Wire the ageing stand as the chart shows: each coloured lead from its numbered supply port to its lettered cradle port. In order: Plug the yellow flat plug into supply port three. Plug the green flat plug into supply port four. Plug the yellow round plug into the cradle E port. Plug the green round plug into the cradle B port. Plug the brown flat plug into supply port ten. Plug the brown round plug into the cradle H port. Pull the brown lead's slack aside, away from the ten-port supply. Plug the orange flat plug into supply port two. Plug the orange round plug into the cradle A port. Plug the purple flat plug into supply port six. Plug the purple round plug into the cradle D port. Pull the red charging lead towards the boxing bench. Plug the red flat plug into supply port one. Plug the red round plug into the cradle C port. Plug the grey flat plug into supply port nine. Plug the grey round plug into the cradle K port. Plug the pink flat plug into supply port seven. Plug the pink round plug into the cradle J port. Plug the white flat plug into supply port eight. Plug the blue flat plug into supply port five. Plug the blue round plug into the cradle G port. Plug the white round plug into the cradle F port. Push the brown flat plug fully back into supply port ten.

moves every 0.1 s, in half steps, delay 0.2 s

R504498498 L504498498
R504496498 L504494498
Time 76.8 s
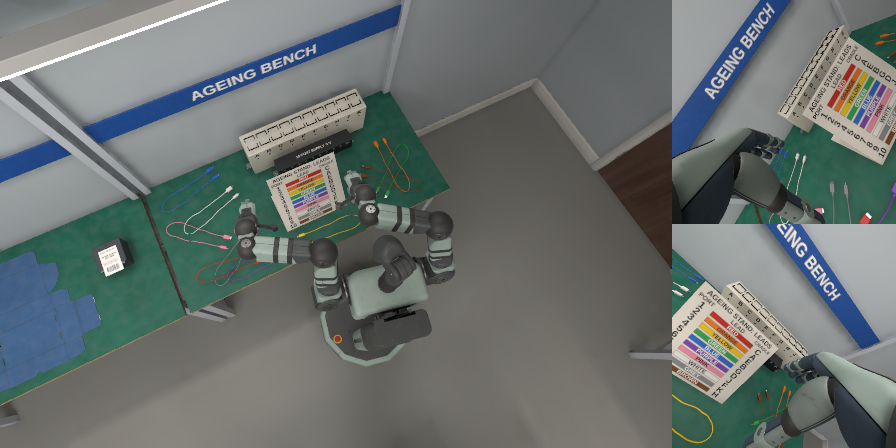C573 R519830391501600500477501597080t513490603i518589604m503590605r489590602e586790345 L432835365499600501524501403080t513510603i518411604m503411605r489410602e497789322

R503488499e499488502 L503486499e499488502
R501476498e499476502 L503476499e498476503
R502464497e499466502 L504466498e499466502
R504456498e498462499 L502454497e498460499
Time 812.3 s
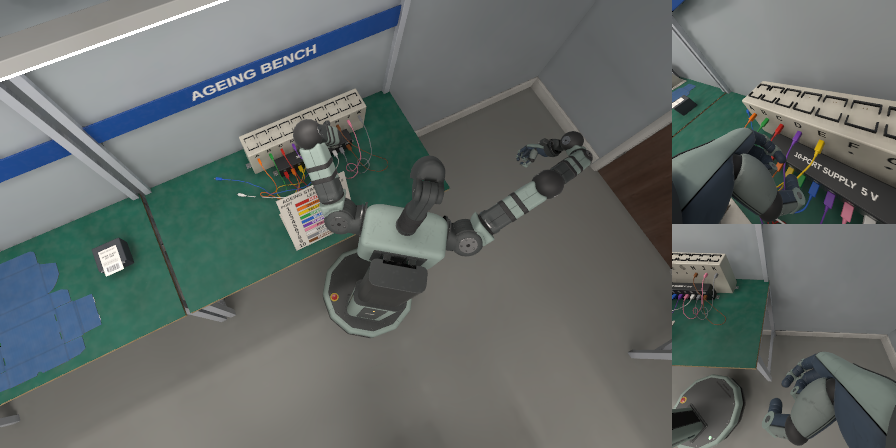C573 R684842425448570451497556583010t515524591i514556592m505536562r492534555e670779375 L482871458526588541597475492009t514476590i514445591m506463563r492466555e480765406

L487460508503562483500e475486439
L492462510501560484500e522468476
L492460510500560486500e526478498
L491462508498562486500e517494513
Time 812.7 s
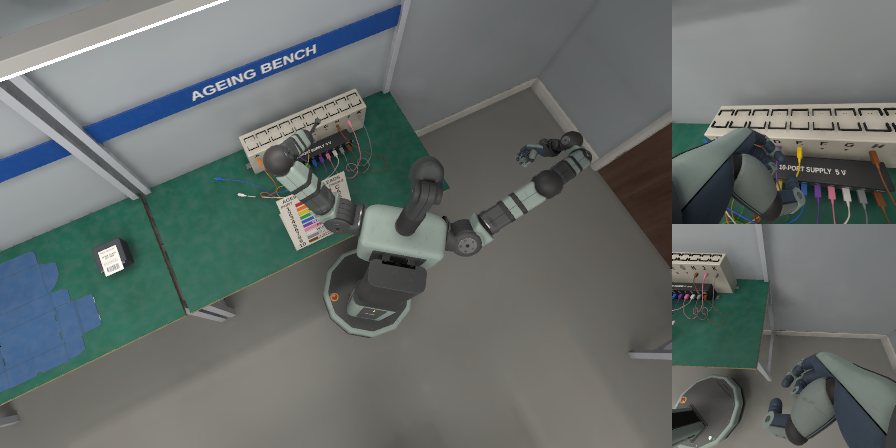C573 R683841425449570451497556583010t515524591i514556592m505536562r492534555e670779375 L479860460556580522575464445009t514476590i514445591m506463563r492466555e465762385

L491466506497562484500e511506530
L489468506495562485500e508518545
L491470506491562485500e494534548
L493472505489562486500e477548545
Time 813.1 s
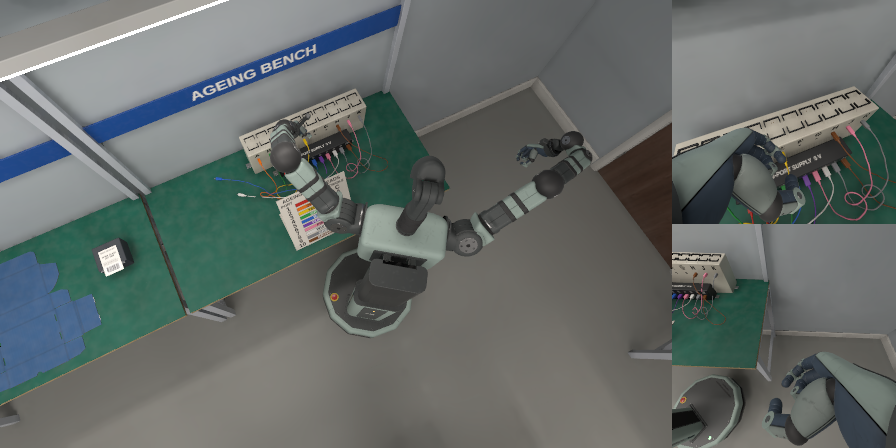C573 R684842425448570451497556583010t515524591i514556592m505536562r492534555e670779375 L478852461567574496543457420009t514476590i514445591m506463563r492466555e468761388

L495472505490562488500
L495474505490558490500
L496478503490550492500
L496482501491540493500
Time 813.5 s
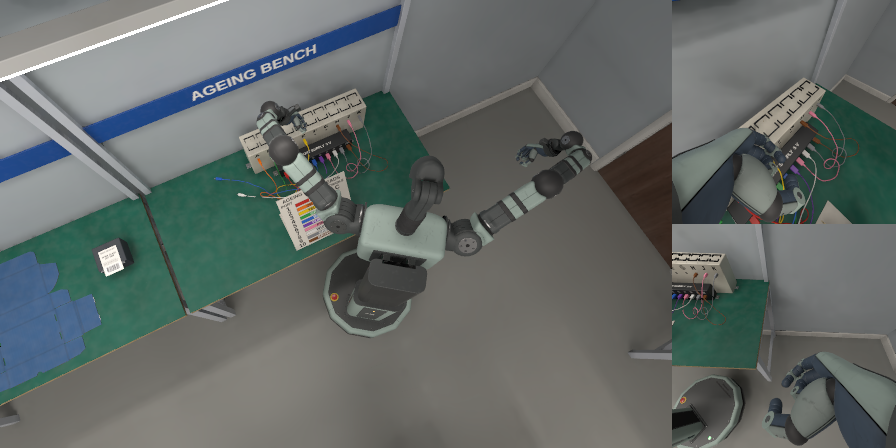C573 R684841425448570451497556583010t515524591i514556592m505536562r492534555e670779375 L476846462563566459498449414009t514476590i514445591m506463563r492466555e465770397

L498486498493526495500
L499492496498512498500
hold
hold
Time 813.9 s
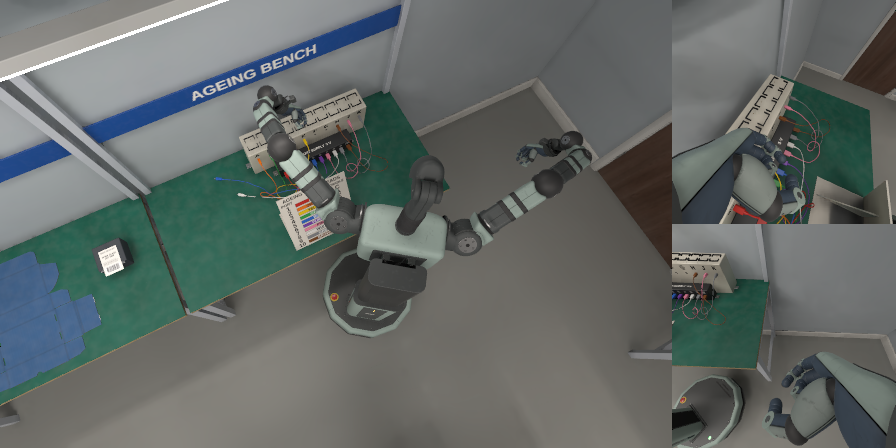C573 R684842425448570451497556583010t515524591i514556592m505536562r492534555e670779375 L474842462549560437469445423009t514476590i514445591m506463563r492466555e462780405

hold
hold
hold
L502500498
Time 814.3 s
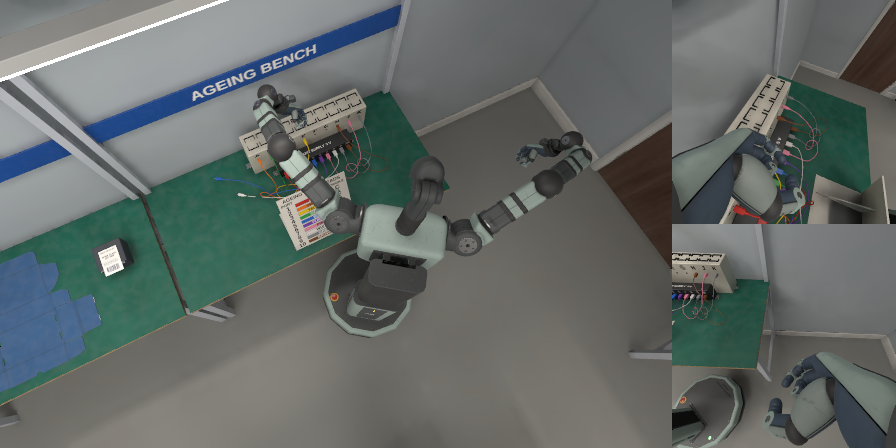C573 R684842425449570451497556583010t515524591i514556592m505536562r492534555e670779375 L474842462549560437468445423009t514476590i514445591m506463563r492466555e462780405

hold
hold
hold
B500503504
B499508512
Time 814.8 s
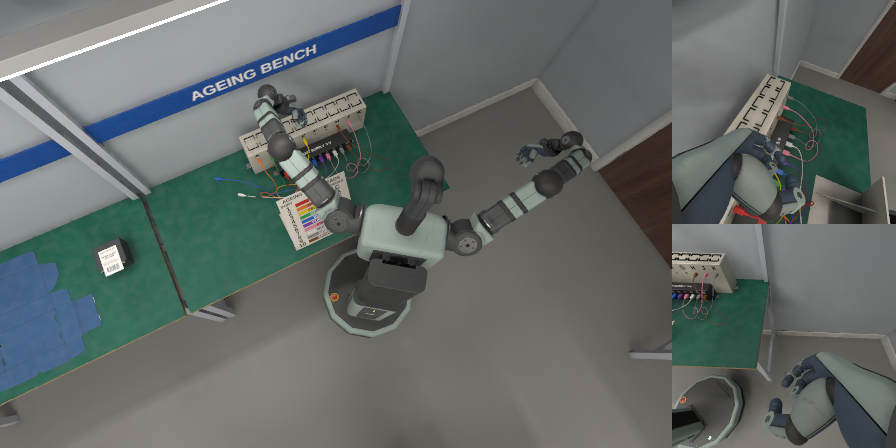C573 R684842425448570451497556583010t515524591i514556592m505536562r492534555e670779375 L475842462549560437469445423009t514476590i514445591m506463563r492466555e462780405

B499514521
B499520529
B498526537
B497531546
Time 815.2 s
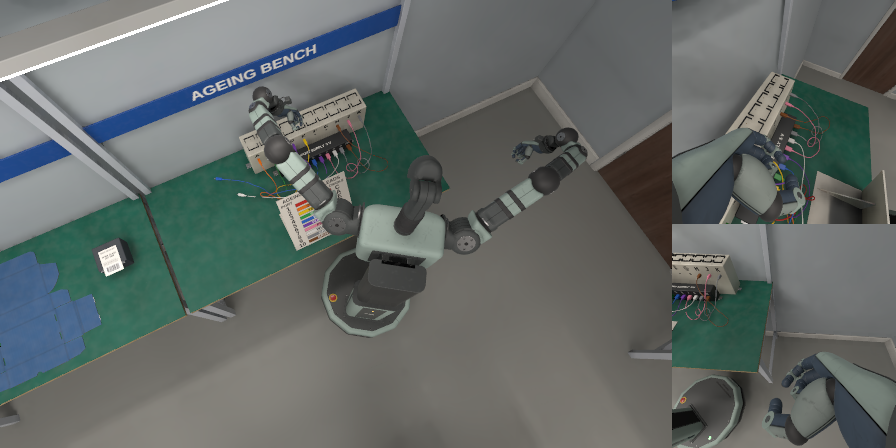C573 R676842431450570449493556583010t515524591i514556592m505536562r492534555e661778382 L465841458552560439472445421009t514476590i514445591m506463563r492466555e452780400

B496536553
B495540559
B495544564
B495547570
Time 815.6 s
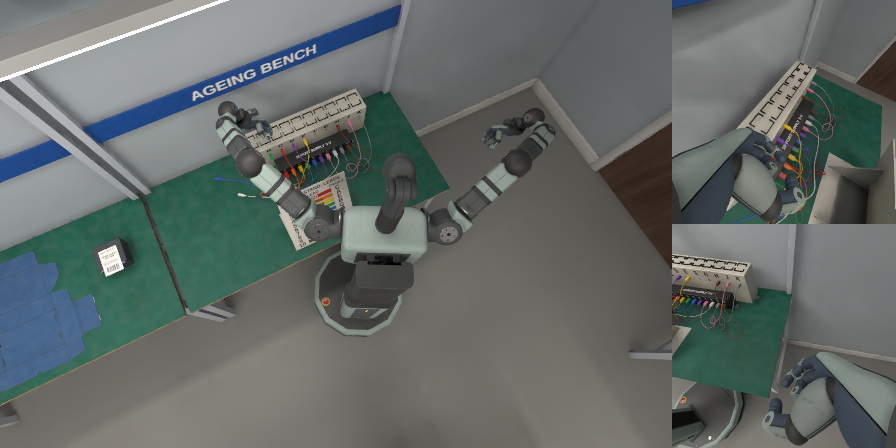C573 R645842448459570442481556581010t515524591i514556592m505536562r492534555e637778399 L433842444560560448484445418009t514476590i514445591m506463563r492466555e428780382

B494550574
B493552577
B493553578
B493554579
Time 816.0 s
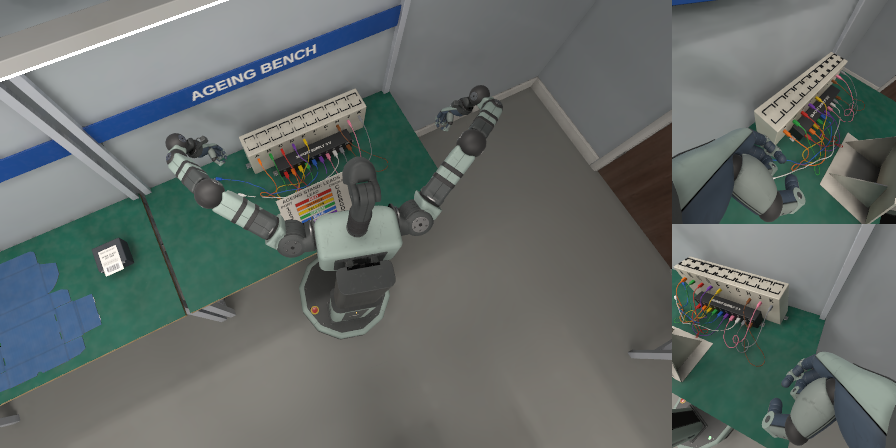C573 R603842463471570435466556576010t515524591i514556592m505536562r492534555e609779411 L395842418569560460500445417009t514476590i514445591m506463563r492466555e405780360

B493554579
B493553579
B493552577
B494550573
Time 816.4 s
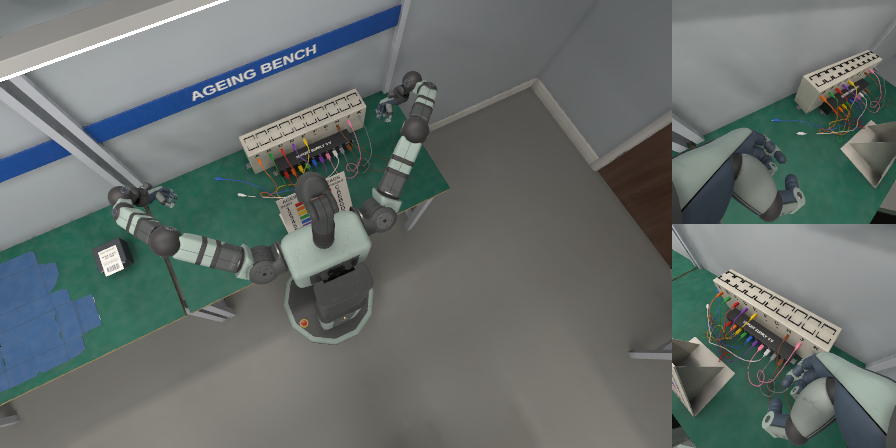C573 R539841469490570430447556563010t515524591i514556592m505536562r492534555e553778421 L351842369578560481523445420009t514476590i514445591m506463563r492466555e375780311

B494547569
L506496499500500500500 B495543565
B496540559
B496536552
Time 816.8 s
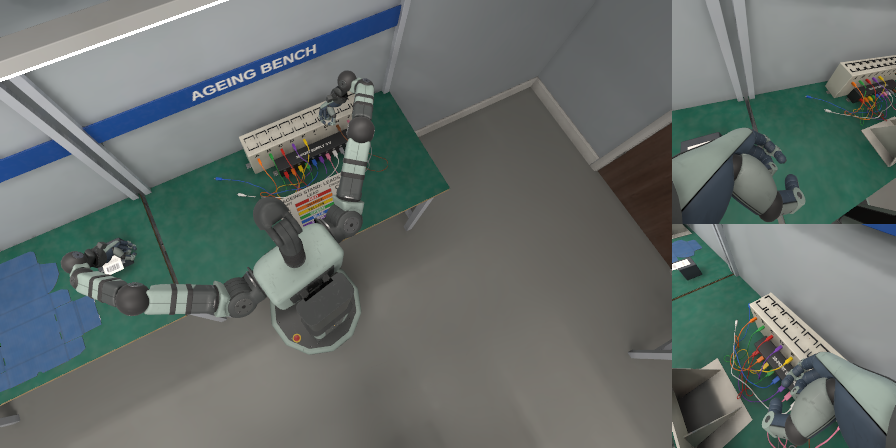C573 R487841461506570429434556550010t515524591i514556592m505536562r492534555e513778418 L326842322580560498540445427009t514476590i514445591m506463563r492466555e363780272

B497531545
L507498502 B498525537
B498519529
B499514520
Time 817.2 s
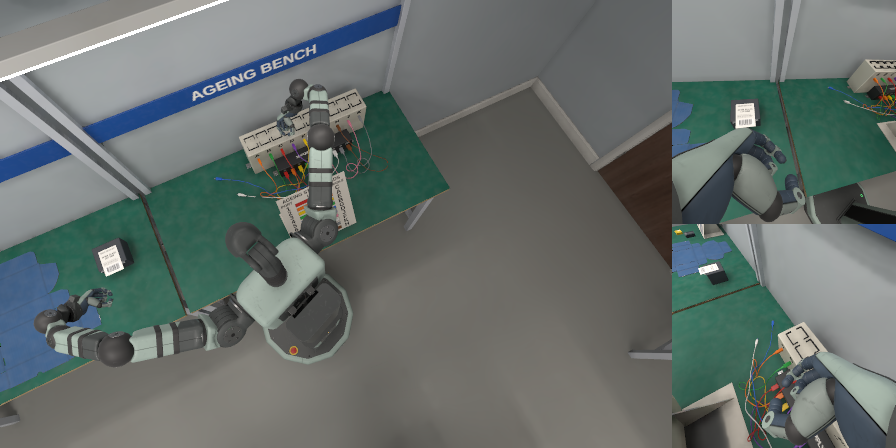C573 R456841450516570431427556540010t515524591i514556592m505536562r492534555e492779413 L316842290580560510550445433009t514476590i514445591m506463563r492466555e360780250

B500508511
hold
hold
hold
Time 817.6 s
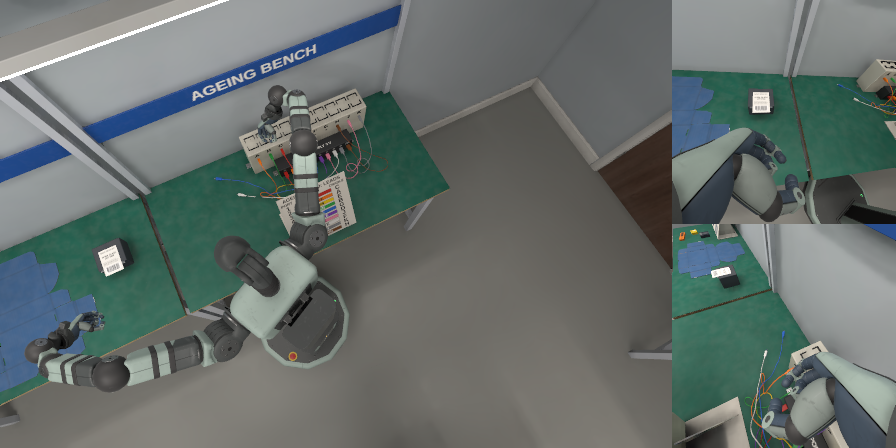C573 R442841443520570432425556535010t515524591i514556592m505536562r492534555e480779409 L313842274579560515554445437009t514476590i514445591m506463563r492466555e359780237

hold
hold
hold
hold
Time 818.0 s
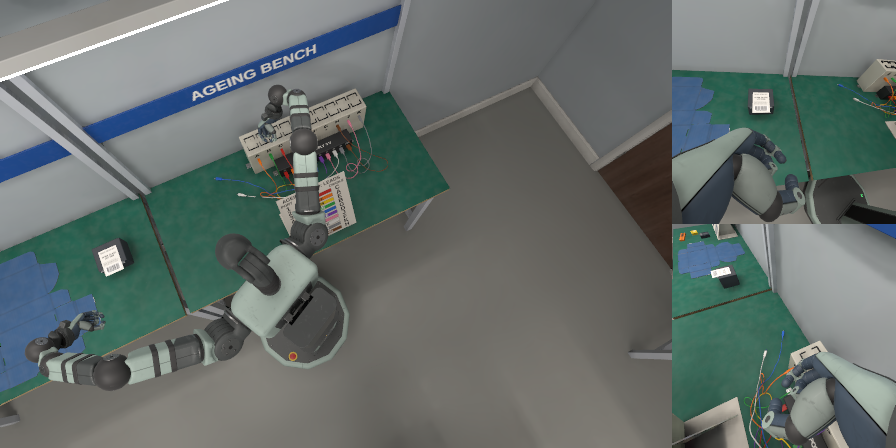C573 R443842444520570432425556535010t515524591i514556592m505536562r492534555e480779409 L314842275579560515554445437009t514476590i514445591m506463563r492466555e359780238

hold
hold
R476500491501502502500
R446502481501504502500
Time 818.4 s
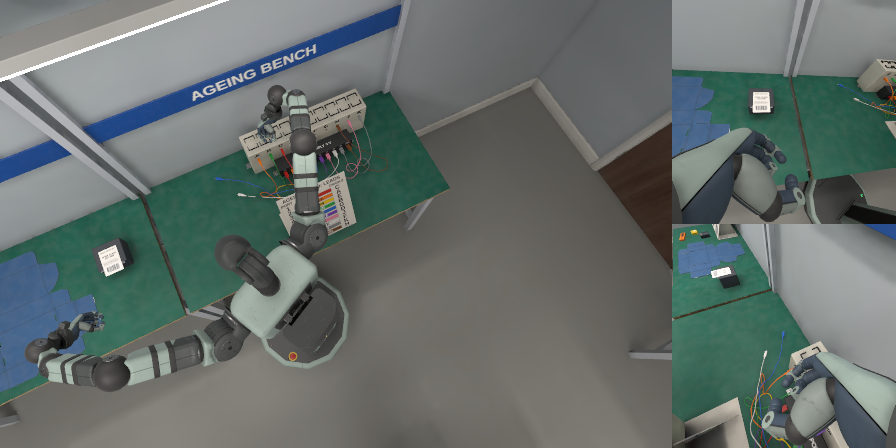C573 R442841443520570432425556535010t515524591i514556592m505536562r492534555e480779409 L314842275579560515554445437009t514476590i514445591m506463563r492466555e359780238

R419508476504508502500
R402518476507514502500
R397528480511524504500
R399540486516534508500
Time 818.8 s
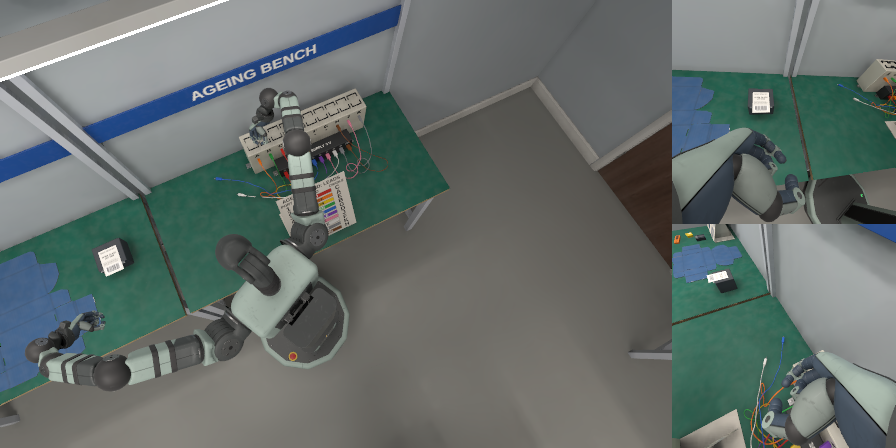C573 R428843440516572432426554540010t515524591i514556592m505536562r492534555e469776405 L314842275579560515554445437009t514476590i514445591m506463563r492466555e359780238

R405552494522542509500
R413562501525546506500
R420574508528552507500
R428584511531554504500
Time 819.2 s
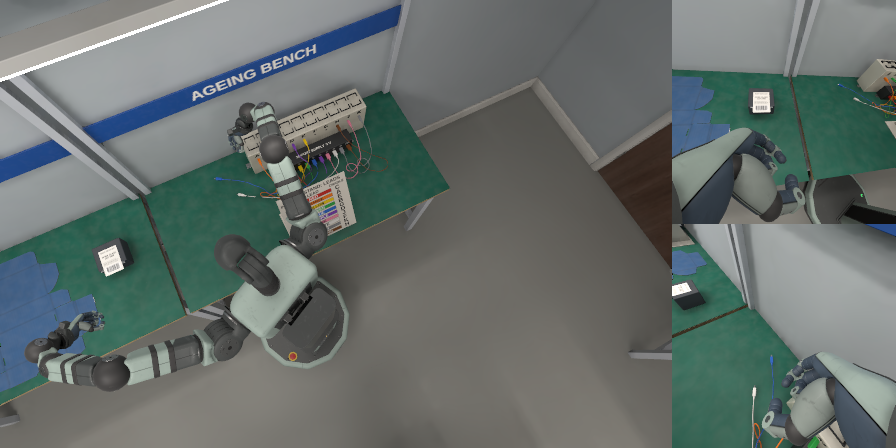C573 R408852438498579439435546561010t515524591i514556592m505536562r492534555e456773398 L314842275579560515554445437009t514476590i514445591m506463563r492466555e359780238

R438590514533556500500
R446598515532556499500
R457604513529552495500
R465608514528548494500
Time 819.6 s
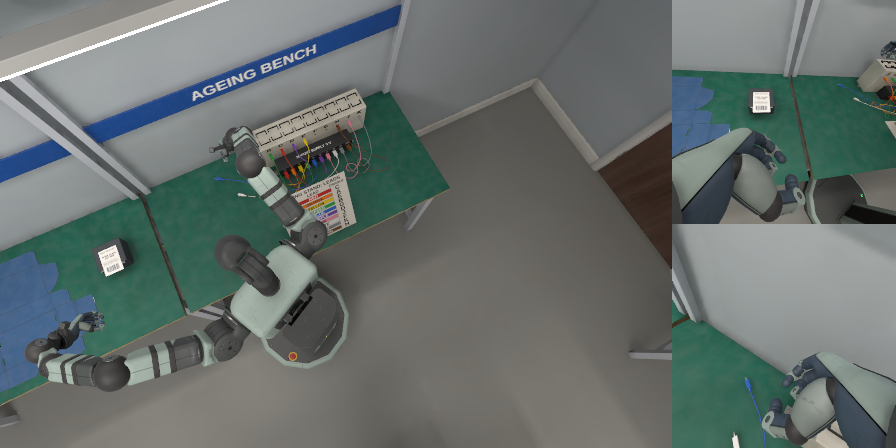C573 R390870441477590464465527590009t515524591i514556592m505536562r492534555e438777388 L314842275579560515554445437009t514476590i514445591m506463563r492466555e359780238

R474612512525542493500
R482614506520534493500
R493608500514526495500
R501598494510516497500
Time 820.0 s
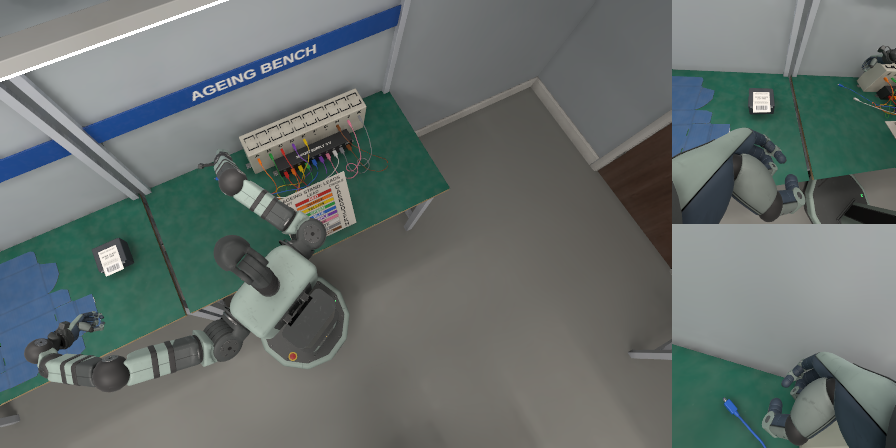C573 R381895445473596492499508600009t515524591i514556592m505536562r492534555e423796381 L313842275579560515554445437009t514476590i514445591m506463563r492466555e359780238

R506576491506510498500
R508552491503506498500
R506526495
hold
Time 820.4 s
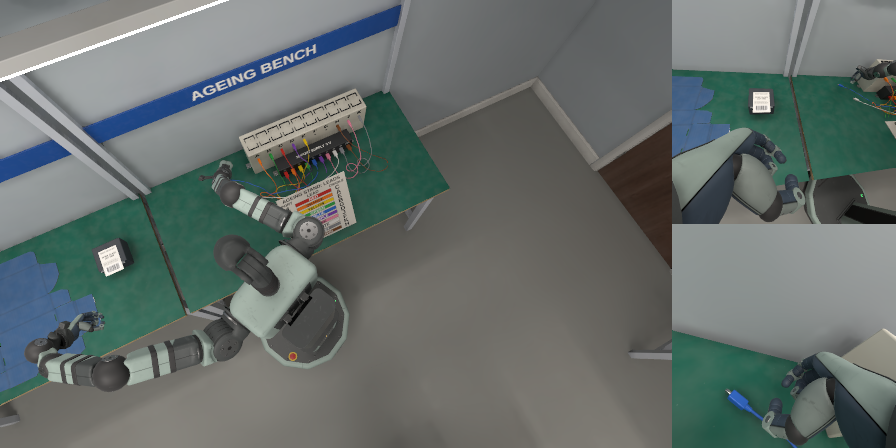C573 R380917444476597503513501599010t515524591i514556592m505536562r492534555e419820379 L313842275579560515554445437009t514476590i514445591m506463563r492466555e359780238

hold
R504498499
Re497506492
hold
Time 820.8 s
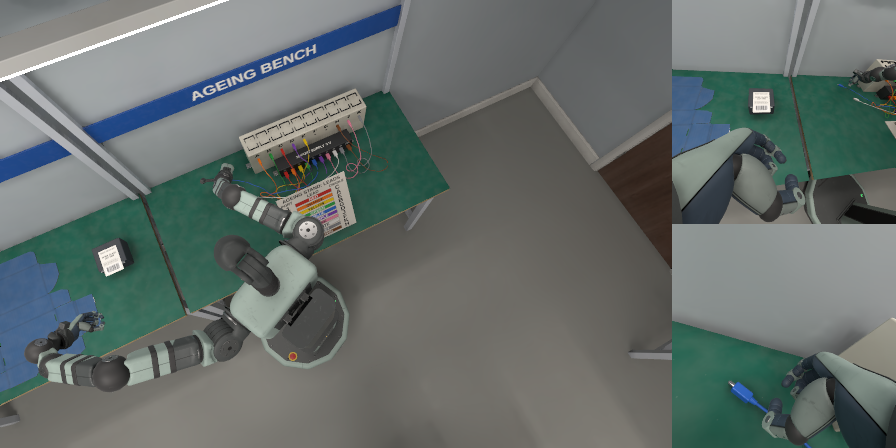C573 R380920443477597503514500599010t515524591i514556592m505536562r492534555e419821379 L313842275579560515554445437009t514476590i514445591m506463563r492466555e359780238

hold
hold
hold
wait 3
R502500503
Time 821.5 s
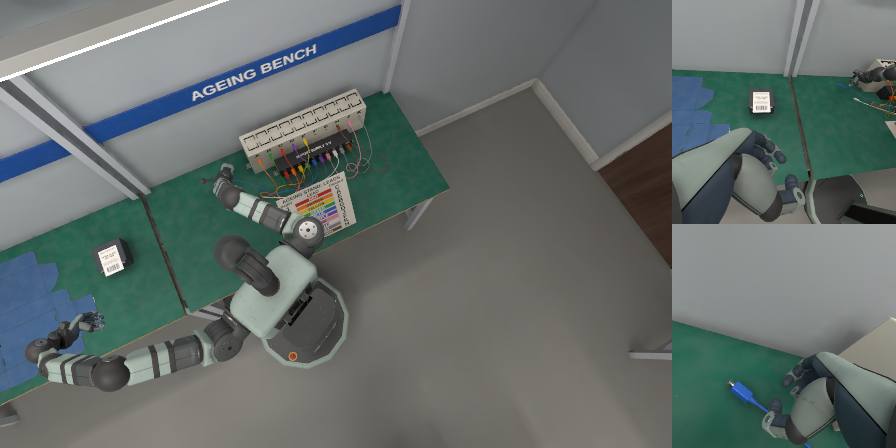C573 R380919443477597503514500599010t515524591i514556592m505536562r492534555e419821378 L313842275579560515554445437009t514476590i514445591m506463563r492466555e359780238

R501500504
hold
hold
R504498499
R503500500t500501500i500499500
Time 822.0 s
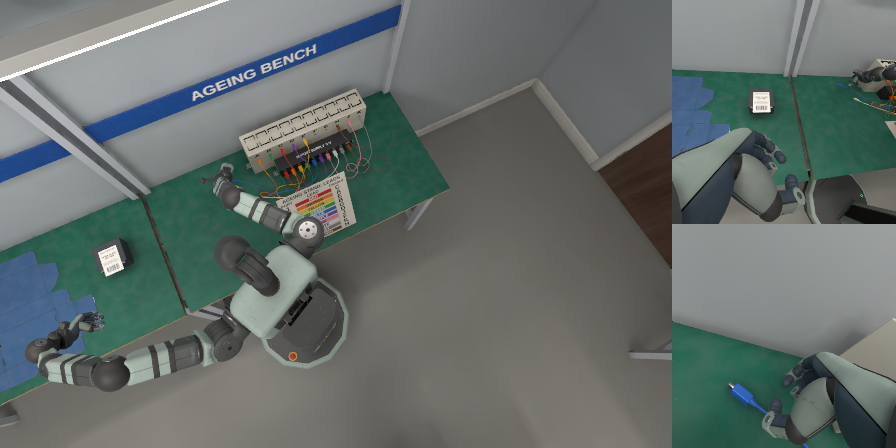C573 R380920444477597503514500599010t515524591i514556592m505536562r492534555e419822378 L313842275579560515554445437009t514476590i514445591m506463563r492466555e359780238

R497510500501498502500t500502499i501497499
R493524500501496502500t500501500i500499500
R491534502500494503500
R491540502
R494536502500496500500
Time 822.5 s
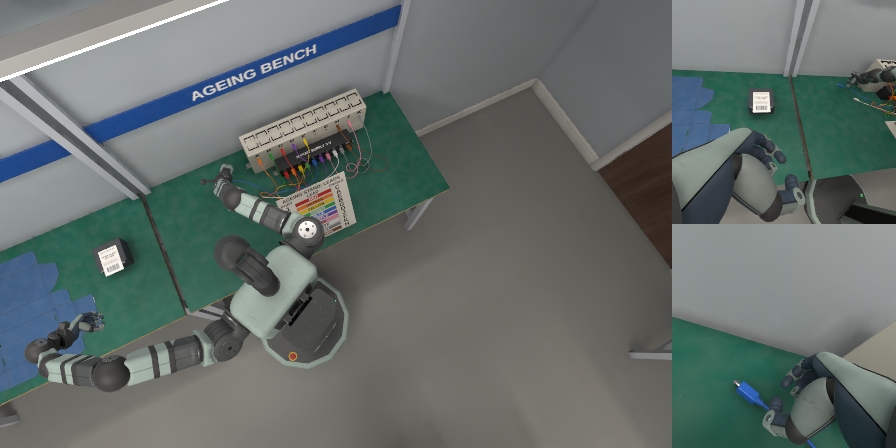C573 R378925444475597503511500599008t515525590i515554592m505536562r492534555e420827379 L313842275579560515554445437009t514476590i514445591m506463563r492466555e359780238

R500526500
R502512499501500502500
hold
hold
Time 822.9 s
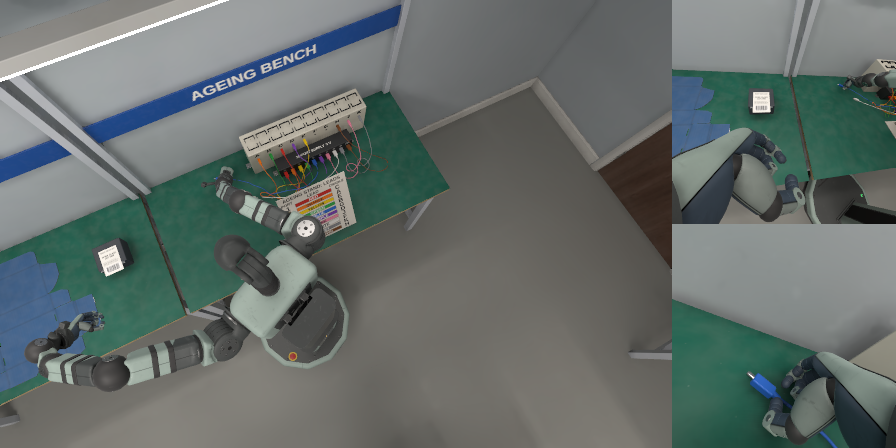C573 R377931444476597502509500600008t515525591i515554592m505536562r492534555e422835380 L313842275579560515554445437009t514476590i514445591m506463563r492466555e359780238

R503502500i500498500
Rt500504500i501495500
Ri501495500
Ri501495500
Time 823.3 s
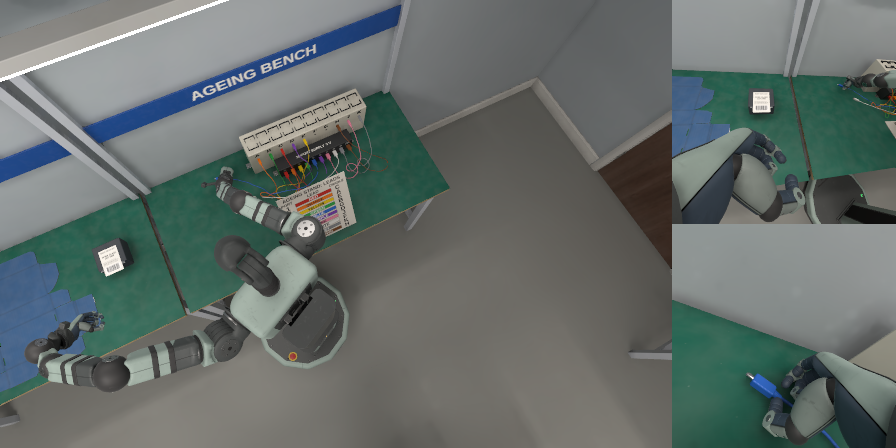C573 R377931444475597503509500600008t515525590i515554592m505536562r492534555e422836380 L314842275579560515554445437009t514476590i514445591m506463563r492466555e359780238

Ri500495500
Rt500502500i500495500
Rt500502500i501495500
Rt500503500i501495499
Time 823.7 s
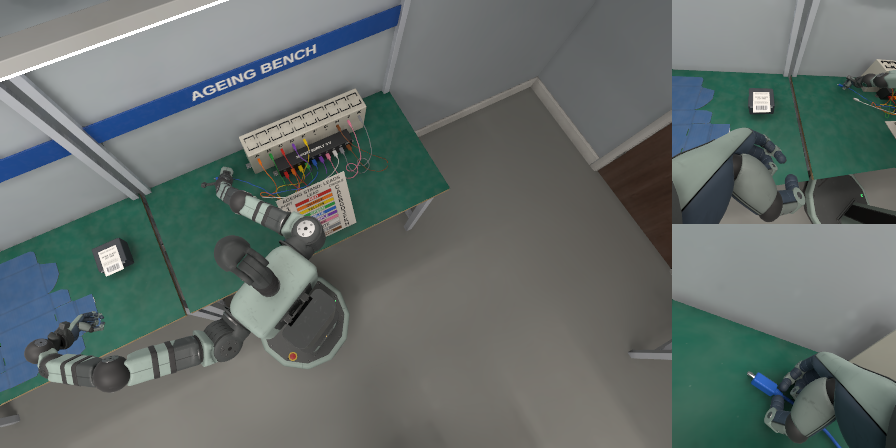C573 R377931444475597503509500600001t515528590i515547592m505536562r492534555e423836380 L313842275579560515554445437009t514476590i514445591m506463563r492466555e359780238

Rt500500499i500499499
Rt500505498i500495497m500500499r500500499
Rt500508496i501492495m500500497r500500497
Rt501509496
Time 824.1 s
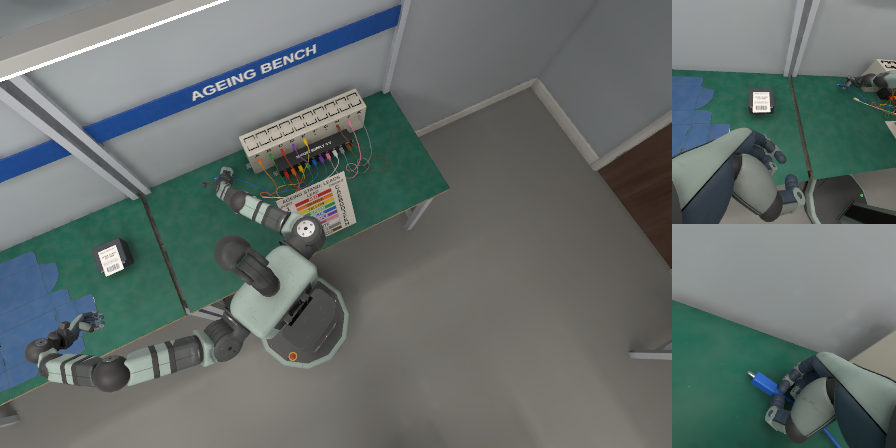C573 R377931444475597503509500600000t515529590i516544591m505536562r492534555e423836380 L313842275579560515554445437009t514476590i514445591m506463563r492466555e359780238

Rt501509496i501491495m500500497
Rt500506498i498495497m500500497r500500498
Rt500504499i497497498r500500498
Rt501505498i500495497m500500497r500500498
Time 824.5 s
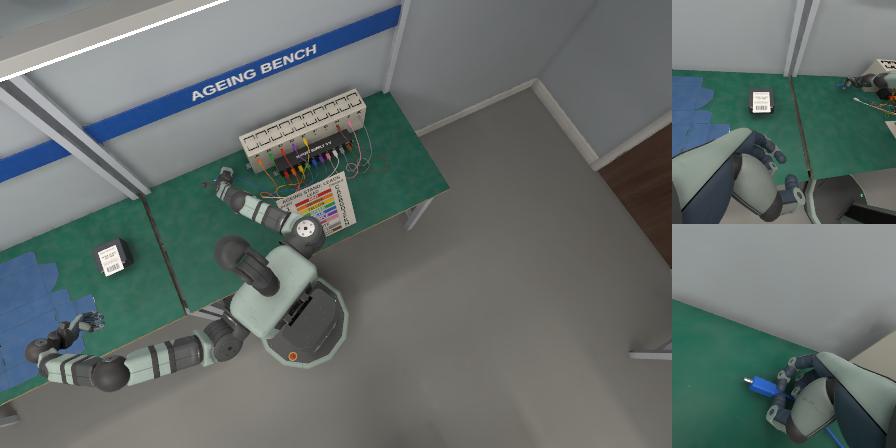C573 R377931444475597503509500600000t515530589i518543591m505536559r492534553e423836380 L313842275579560515554445437009t514476590i514445591m506463563r492466555e359780238

Rt501506498i501494497r500500498
R504498499t501508497i501493496m500500497r500500498
R505480496497504500500i500492495r500500498
R506456491496508498500t501506498i500494497r500501498
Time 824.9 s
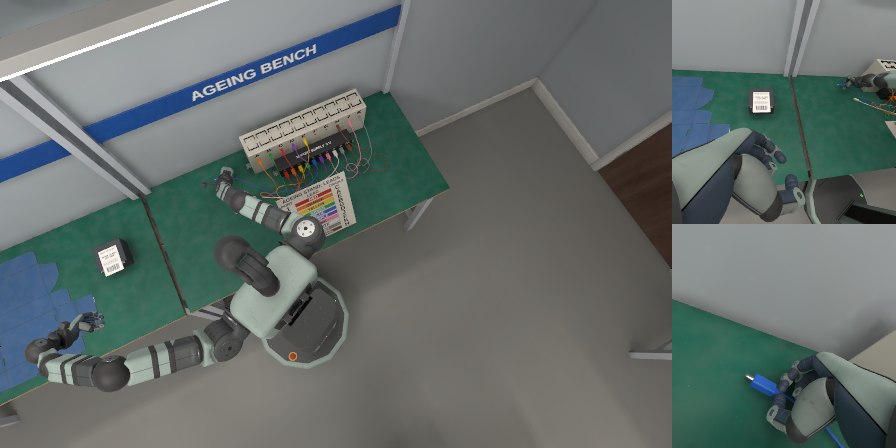C573 R377931444475597503509500600000t514530590i517543592m505537555r492534550e422835380 L313842275579560515554445437009t514476590i514445591m506463563r492466555e359780238

R508428487493512498500t501504498i499495497m500501499
R512410483490516497500
R521396482492518499500t501506498i501494497r500501499
R532390483493516498500t501507497i501493496
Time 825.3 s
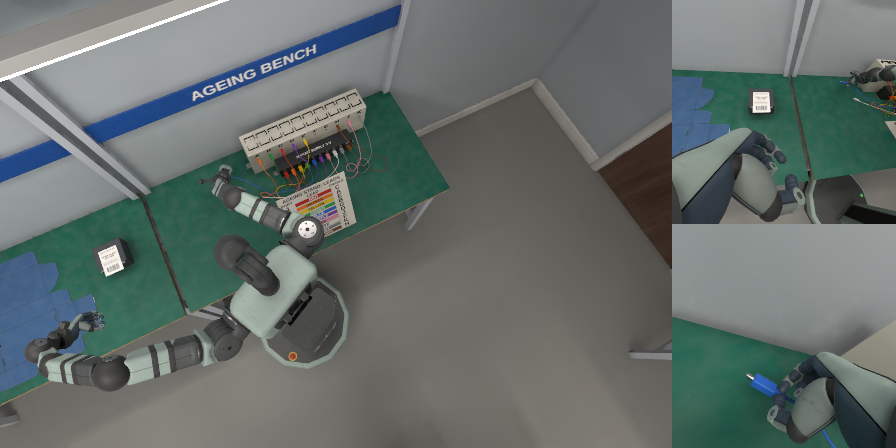C573 R378920442477597501517503598000t514530590i516543592m505537554r492535548e420825379 L313842275579560515554445437009t514476590i514445591m506463563r492466555e359780238

R546392485494512499500t502508497i502492495
R559396488497510500500t502509496i502491494
R571404494498506501500t502510495e534398492
R579412495498504501500i502490493e542404496
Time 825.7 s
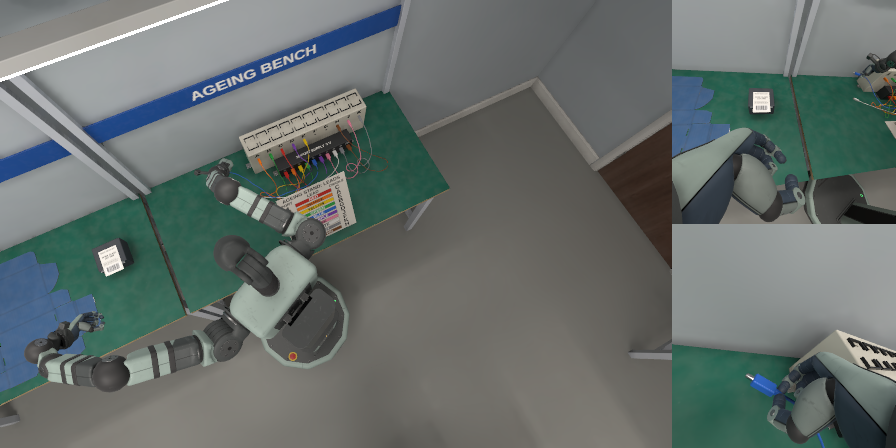C573 R388893438477597500529507595000t514530590i516543592m505537553r492536547e421793375 L313842275579560515554445437009t514476590i514445591m506463563r492466555e359780238

R587418499498504501500m500500499e545414493
R592424503500504500500
R596432508500506500500
R600436512498508501500
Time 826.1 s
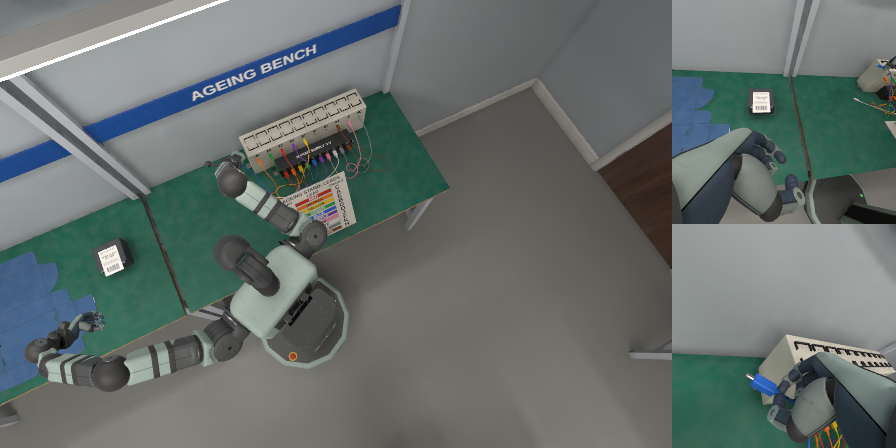C573 R406875438476597500532508594000t514531590i516543592m505537553r492536547e431772373 L314842275579560515554445437009t514476590i514445591m506463563r492466555e359780238

R603442517498514501500
R604448522498524501500t501507497i501493496e545462496
R605454526497540500500t501505498i500495497e532474496
R605460529497554500500e528482504
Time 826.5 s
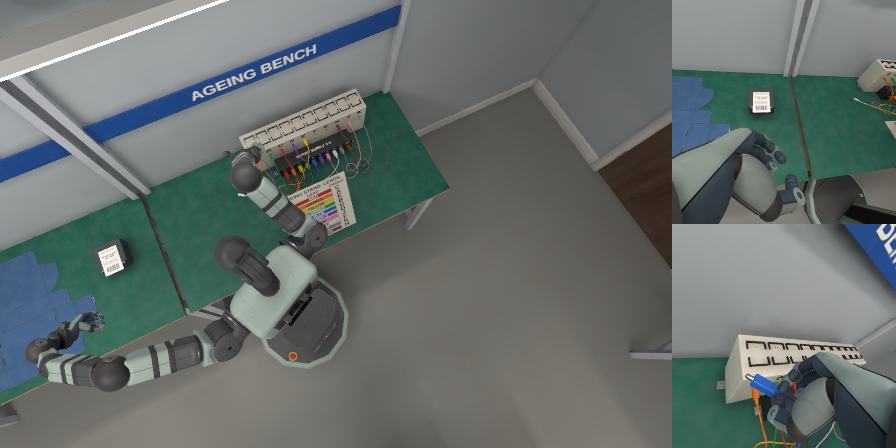C573 R426863441475597502540508591000t514531590i516543592m505537552r492536547e441762372 L314842275579560515554445437009t514476590i514445591m506463563r492466555e359780238

R607470532498558501500i501495497m500500501e526490518
R608478536498558501500e526498528
R611490541498550501500e529504538
R611500541498536501500
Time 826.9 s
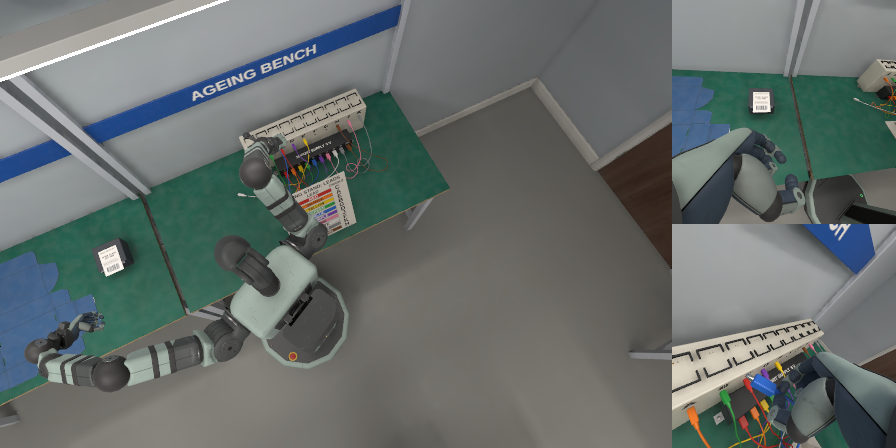C573 R449855448477597511573510568000t514530590i516543592m505537553r492536547e449757373 L313842275579560515554445437009t514476590i514445591m506463563r492466555e359780238

R611514541500522500500
R610524540500512500500
R605536536500508500500
R601548534502506499500
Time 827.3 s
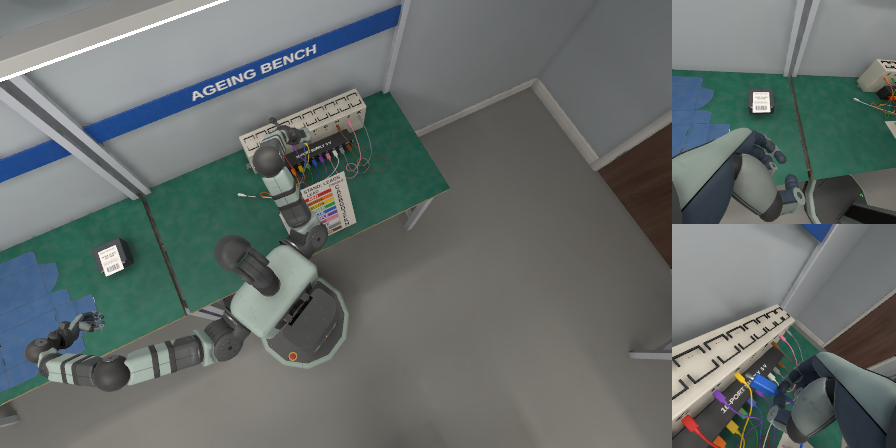C573 R473856457479597515587511548000t514530590i516543592m505537553r492536547e457759383 L314842275579560515554445437009t514476590i514445591m506463563r492466555e359780238

R595562529502506499500
R590572522502510499500
R579580515503520490500t502506497i502493496
R568588511501528482500t502507497i502492495
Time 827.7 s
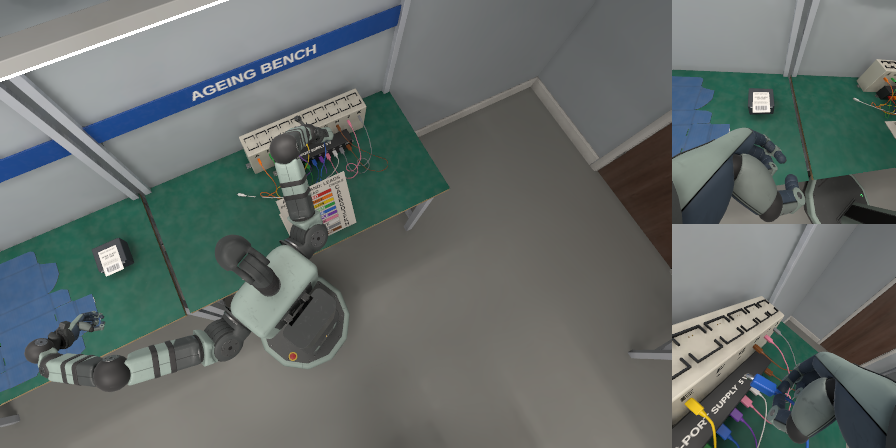C573 R495868464481597516590511543000t514530590i516543592m505537553r492536547e467766397 L314842275579560515554445437009t514476590i514445591m506463563r492466555e359780238

R548592511501528482500t502508496i501491494
R530590513500522487500i498493495
R518574514498514494500i502492495m500500499
R510552513i501493495
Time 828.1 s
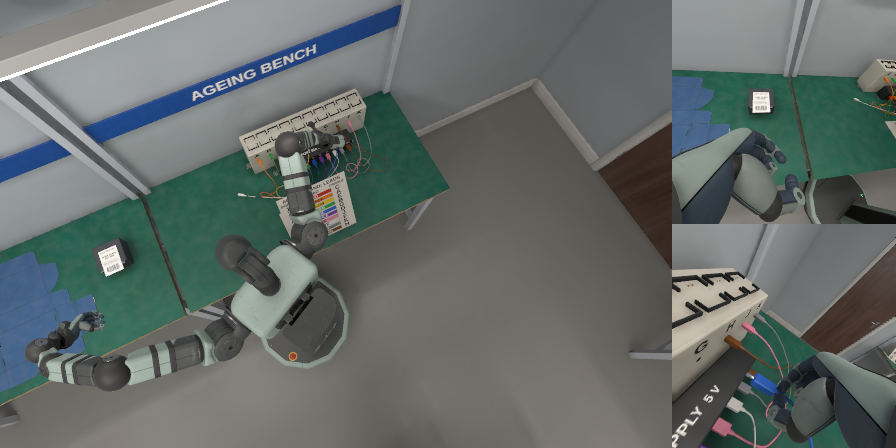C573 R509891468496598519597499524000t514530590i516543592m505537553r492536547e468789412 L313842275579560515554445437009t514476590i514445591m506463563r492466555e359780238

R502526506500502500500t501507497i500494496
R500508500t501505498i501495497
Rm500500501
hold
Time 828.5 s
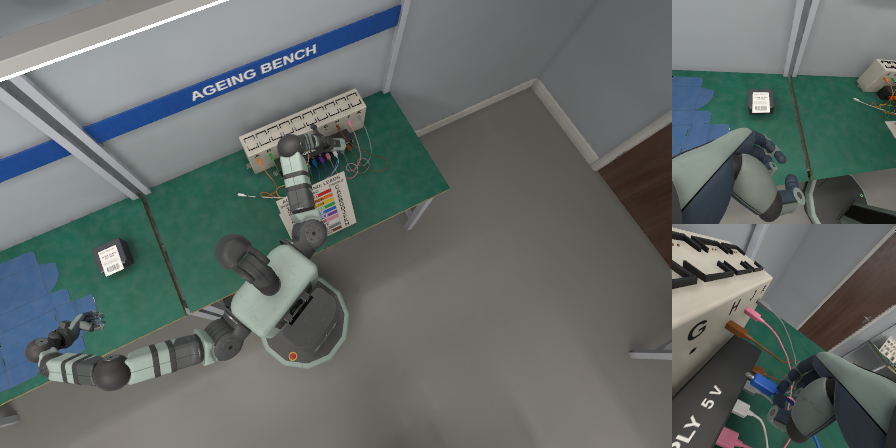C573 R510898470498598518598498521000t514530590i516543592m505537552r492536547e468797414 L314842275579560515554445437009t514476590i514445591m506463563r492466555e359780238

hold
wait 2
R499498498
hold
hold
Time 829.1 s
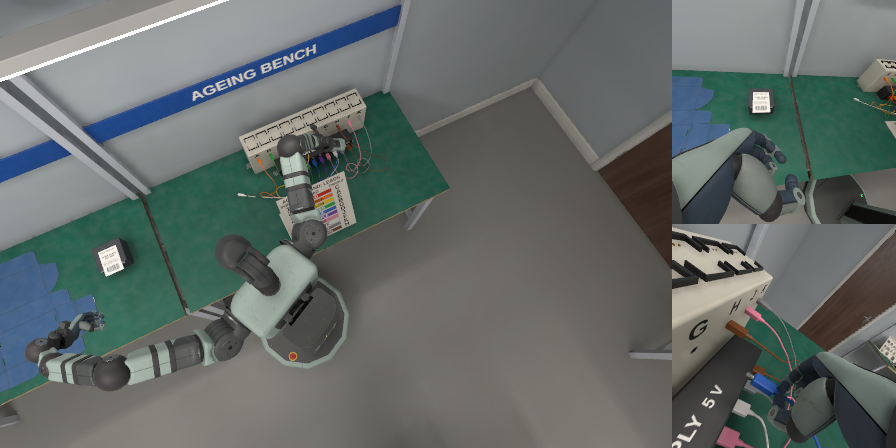C573 R510898470498598518598498521000t514530590i516543592m505537553r492536547e468797414 L314842275579560515554445437009t514476590i514445591m506463563r492466555e359780238

hold
hold
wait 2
R498500507
R492500516500498500500
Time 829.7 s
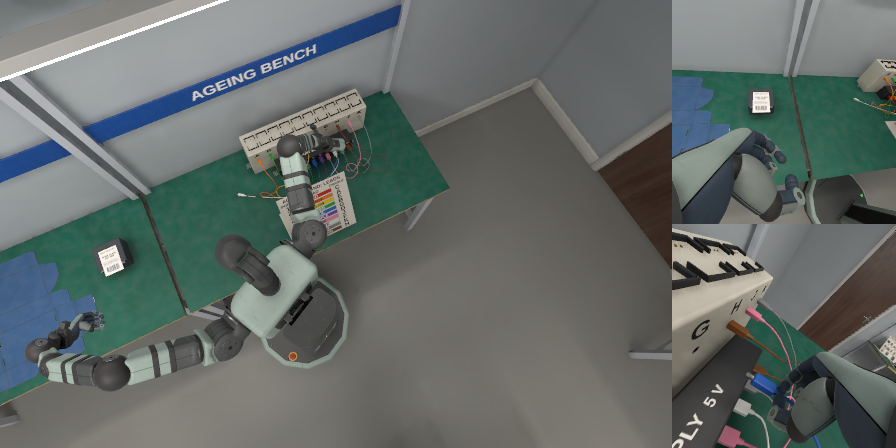C573 R509898470498598518598498521000t514530590i516543592m505537553r492536547e468797414 L314842275579560515554445437009t514476590i514445591m506463563r492466555e359780238

R490498517502496499500
R488498517502496499500
R489498518503496500500
R490498517504496499500
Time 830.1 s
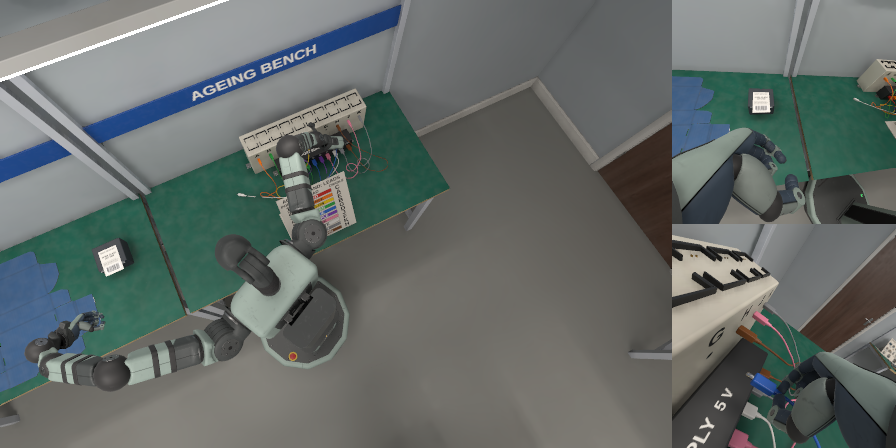C573 R507898473498598519597498523000t514530590i516543592m505537553r492536547e467799414 L314842275579560515554445437009t514476590i514445591m506463563r492466555e359780238

R490498517
R489498518502498499500
R490498520
R492500519
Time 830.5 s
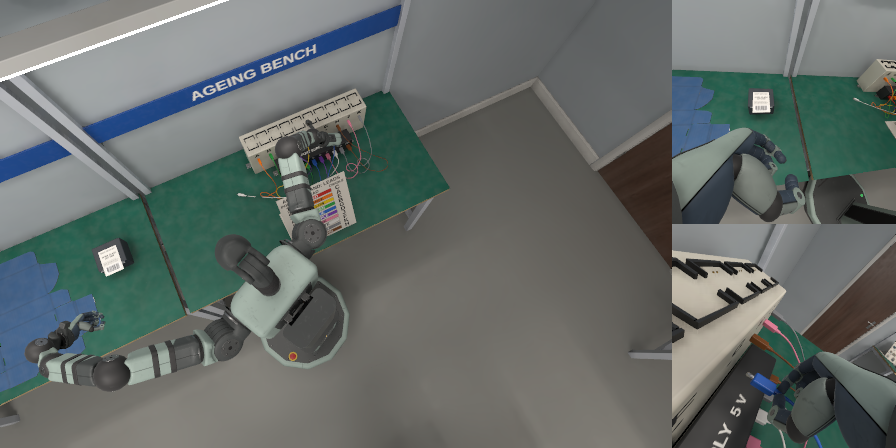C573 R505898478498598520597497525000t514530590i516543592m505537553r492536547e466801415 L314842275579560515554445437009t514476590i514445591m506463563r492466555e359780238

R495500514
R497498510
R499498508
R497500510
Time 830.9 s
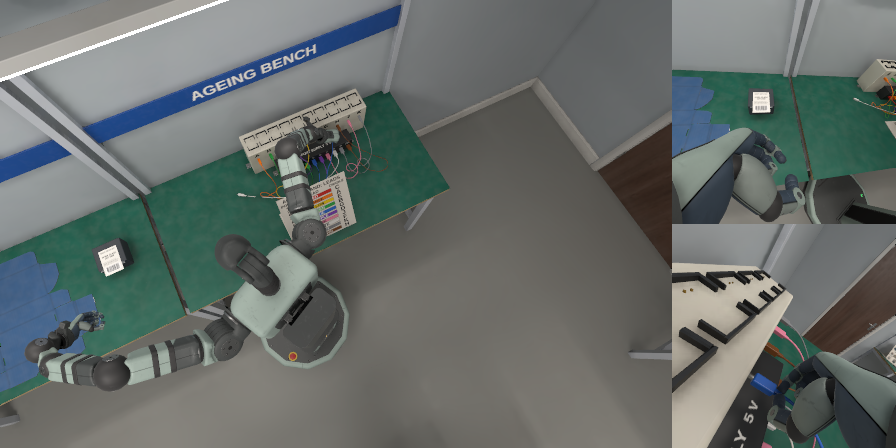C573 R503898482498598520597496526000t514530590i516543592m505537553r492536547e466804415 L314842275579560515554445437009t514476590i514445591m506463563r492466555e359780238

R492498513
R488498517t502506497i501494496
R486498521501498502500t503507497i502493496
R484498522t503508497i502492495
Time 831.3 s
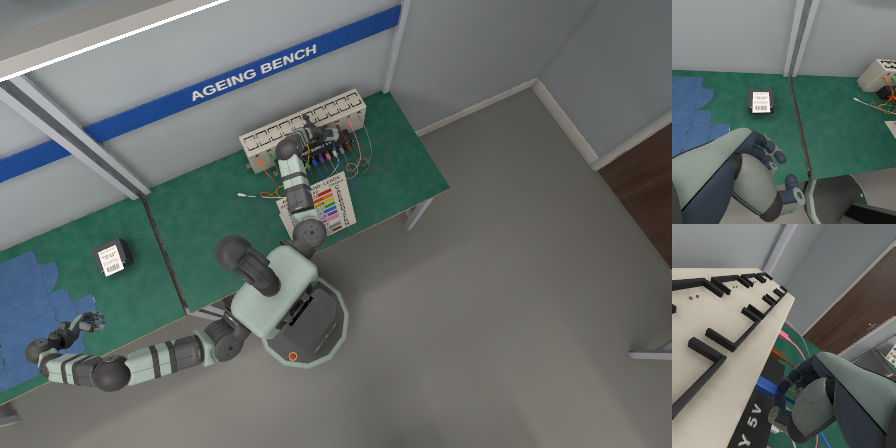C573 R502898483499598520597496525000t512530590i516544592m505537553r492536547e466805415 L314842275579560515554445437009t514476590i514445591m506463563r492466555e359780238

R484498519t503509496i501490494
Rt503509495i499490493m500500499
R495498504t504510494i502489493
R500498497
